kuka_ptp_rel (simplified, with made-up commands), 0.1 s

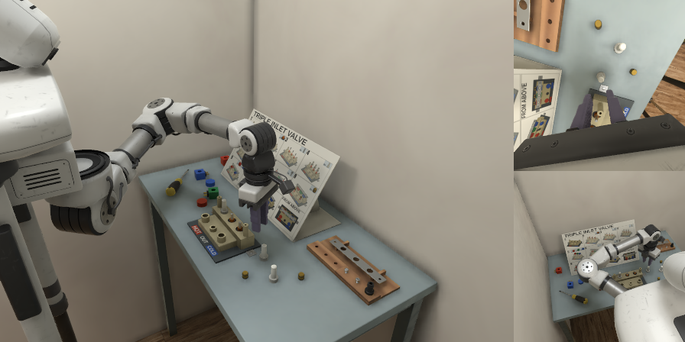R joints -49 102 76 125 73 92 -18, 607 -111 100, 2 -3 -100, -87 -50 0, 26. Torso joints 544. Base. Camera 208 -750 646, 46 76 -47, 86 -51 1

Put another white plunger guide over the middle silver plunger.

PTP_REL {A1 1.03, A2 -0.26, A3 1.47, A4 -0.20, A5 0.85, A6 -0.40, A7 -0.53}
